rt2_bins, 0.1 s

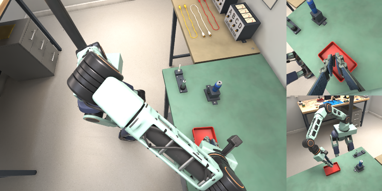R 507 -329 83, 24 47 -85, 89 -45 1, 10. Base. Camera 313 -434 696, -11 46 -88, 99 2 -11

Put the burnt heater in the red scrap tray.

0 128 127 123 128 128 128 255 128 128 128
